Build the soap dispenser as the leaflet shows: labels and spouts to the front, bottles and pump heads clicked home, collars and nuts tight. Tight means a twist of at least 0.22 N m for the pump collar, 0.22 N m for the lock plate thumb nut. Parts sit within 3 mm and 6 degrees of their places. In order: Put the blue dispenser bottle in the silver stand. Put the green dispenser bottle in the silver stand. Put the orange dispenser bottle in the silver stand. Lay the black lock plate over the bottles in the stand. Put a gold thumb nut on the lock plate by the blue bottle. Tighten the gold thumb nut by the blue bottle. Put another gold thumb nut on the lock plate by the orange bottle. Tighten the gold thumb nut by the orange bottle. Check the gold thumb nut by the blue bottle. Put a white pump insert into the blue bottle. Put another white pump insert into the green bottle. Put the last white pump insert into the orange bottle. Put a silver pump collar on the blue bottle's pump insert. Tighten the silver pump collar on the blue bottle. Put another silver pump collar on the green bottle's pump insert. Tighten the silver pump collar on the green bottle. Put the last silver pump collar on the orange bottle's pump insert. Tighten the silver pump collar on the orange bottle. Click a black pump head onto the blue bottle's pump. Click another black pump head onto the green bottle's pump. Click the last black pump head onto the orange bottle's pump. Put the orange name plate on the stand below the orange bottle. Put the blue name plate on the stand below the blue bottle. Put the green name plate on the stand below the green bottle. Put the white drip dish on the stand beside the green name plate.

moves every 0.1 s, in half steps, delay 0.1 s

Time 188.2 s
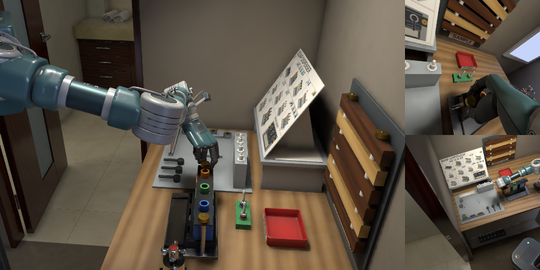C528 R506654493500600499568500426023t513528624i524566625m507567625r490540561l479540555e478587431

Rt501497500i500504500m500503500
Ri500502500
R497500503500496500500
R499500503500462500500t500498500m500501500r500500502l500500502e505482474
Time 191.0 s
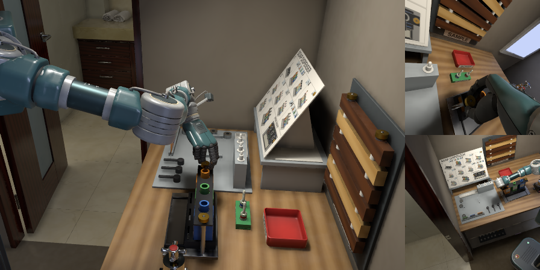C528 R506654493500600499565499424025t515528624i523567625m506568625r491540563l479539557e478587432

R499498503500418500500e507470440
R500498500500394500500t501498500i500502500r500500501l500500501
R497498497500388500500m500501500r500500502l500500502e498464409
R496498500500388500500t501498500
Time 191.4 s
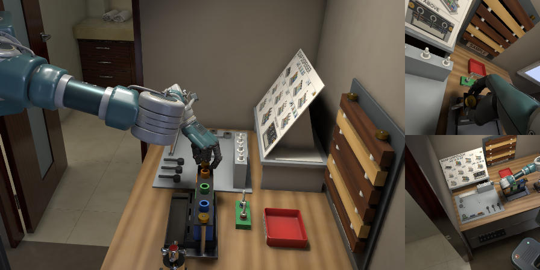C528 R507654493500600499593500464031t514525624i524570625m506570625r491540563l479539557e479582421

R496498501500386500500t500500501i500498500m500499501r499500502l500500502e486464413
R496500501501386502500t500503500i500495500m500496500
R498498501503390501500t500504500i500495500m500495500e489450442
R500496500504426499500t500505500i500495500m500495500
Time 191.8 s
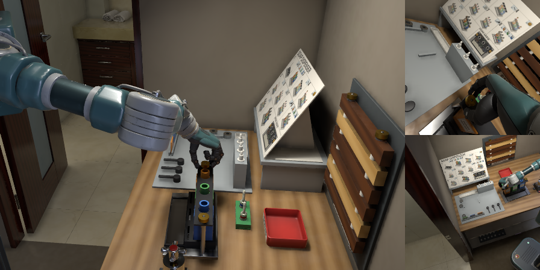C528 R506655492499600498584502555029t515525624i524568626m506569625r490540566l478539559e476572402

R499494503502470499500i500500499m501500500
R496498501t500503500i500501500m500501500
R496498501500502500500i500499500m500499500
R496500500500536500500t500507498i500495499m500495498r500501499l501500499
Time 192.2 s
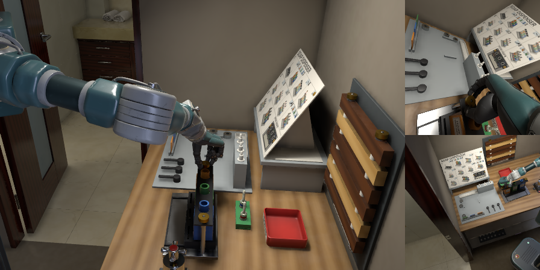C528 R506655492499600499569501572024t515528624i524567625m506568625r490540566l478539560e476570401

R498500501500582500500t501515496i499491498m500491497r500500497l501500497
R499500503502608499500t502521493i498488497m499487495
R497500503501614497500r500500497
R498500501499614498500r500500497l501500498e513534585
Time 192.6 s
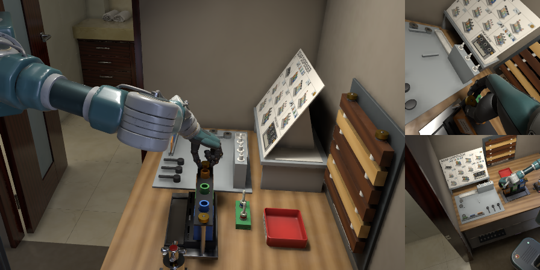C528 R506654493499600500598501521019t514531624i524564625m506565625r490540563l479539557e478579410

R498498501497612499500t503518494i499491497m500490496l500500498
R498498501497612499500t501507498i499496499m500496499r500500499l500500499e502534595
R496500501498610501500t500499500i500501500m500501500r500500502l500500501
R496498501498574501500m500502500r500500502
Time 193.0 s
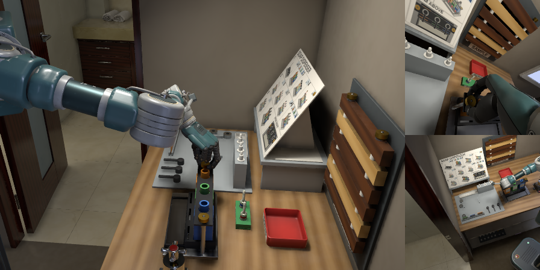C528 R506654493500600500587500450019t514530624i524564625m506565625r490540561l479539555e479584425

R496498500498530501500t500499500i500502500m500502500
R495498498499506498500t500498500i500502500m500502500
R496500500499496498500t500495500i499505500m500504500l500500501
R498500501500462500500t501495500i499505500r500500502l500500502e505482474
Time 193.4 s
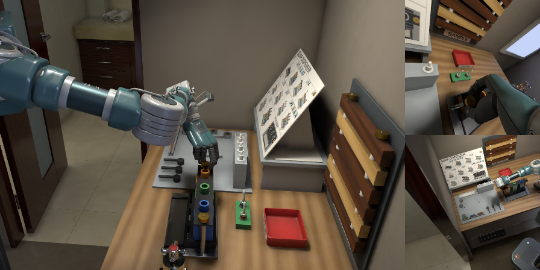C528 R506654493500600499565500424024t514528624i524567625m506568625r490540563l479540556e478588432

R499498503500418500500
R497498499500394500500i500501500m501501500
R495498498500388500500r500501501l500500501e498464411
R497498499500388500500t500499500r500501501
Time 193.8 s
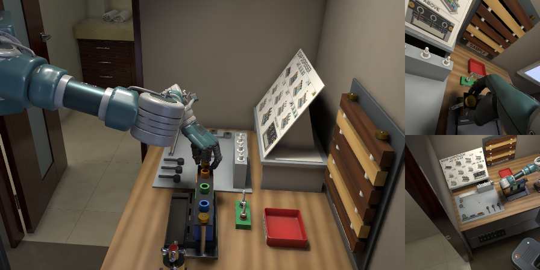C528 R506655493500600499593500464033t515523624i523572625m506571625r490540565l478539558e479583421

R498498501501386502500t500501500i500498500m500498500l501500501e486464413
R496498501501386502500t500504500i500495500m500495500r500500501
R496498501503390501500i500495500e490450444
R498498501504426499500t500504500i500495500m500495500
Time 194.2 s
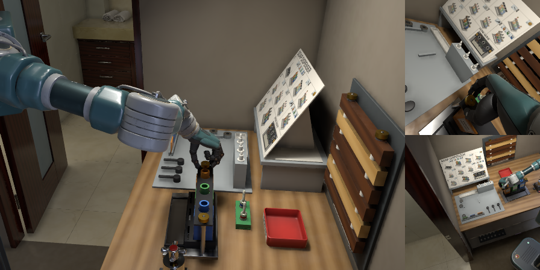C528 R506655492499600498589502546030t515524624i524569625m506569625r490540566l479539559e476575404

R499496503504470499500t500503501i500499500m500501500
Rt500503501m500501500
Rt500504500
R498498501500504500500t501506498i500495499m500495499
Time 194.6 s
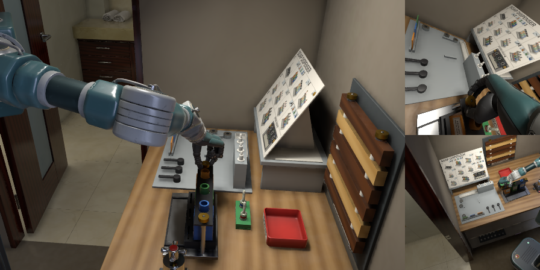C528 R506655492500600499569501573024t515528625i524567626m506568626r490540566l479539559e476570400

R498500501498538501500t501514495i499490497m499490497r500500497l500500498e498530507
R499500503500582500500t502521492i498487496m499487495
R498498501500606500500r500500497l500500497
R496498501499612498500t503521493m500490496r500500497e514540576
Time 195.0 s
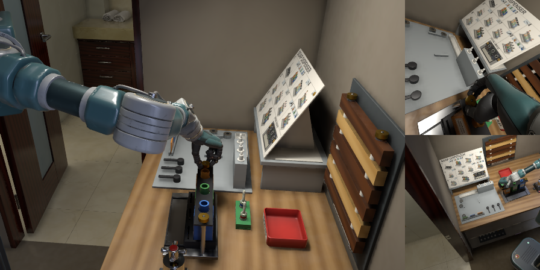C528 R506655493499600500591501540019t515531624i524565625m506565625r490540564l479539558e476578406

R499498503499612498500r500500497l501501498
R498498501499612498500t502517494i499490497m500492497e510526595
R498498501497612499500t501508498i499496499m500496499r500500501l501500500e507518598
R498498501498610501500t500500499i500501500m500501500l500499501
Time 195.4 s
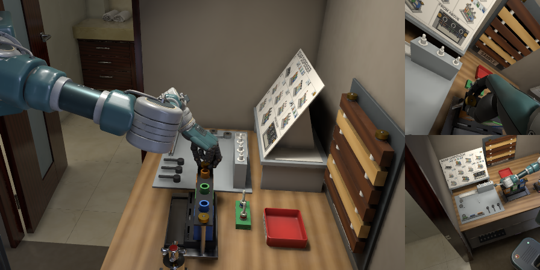C528 R506655493500600500591500459019t515531624i524564625m506565625r490540561l479540555e479584425

R496496501500576500500t500499500i499502500
R496498500t501499500i500502500m500502500
Rt501498500i500502500m500502500
Rt501495500i500504500m500504500
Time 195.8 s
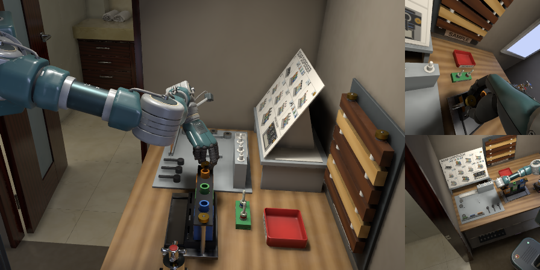C528 R506654493500600500565500424023t514529624i524567625m506567625r490540562l479539556e478588432

R498498501498464501500t500494500r500500502l500500502
R499498503498418501500e507472444
R497498499500392500500r500500502
R495500498502388499500r500500502l500500502e498464409
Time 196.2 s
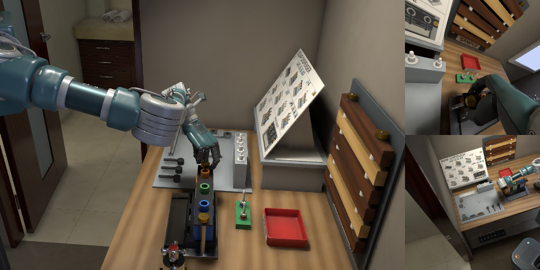C528 R507654493499600499584500446033t515523624i524571625m506571625r490540564l479539558e479585426

R496500500502388499500
R496498501500386500500t501501500i500499500m501499500e486464413
R498498501500386500500t501507500i500496500m501495500
R498498501501390502500t500509500e490450446
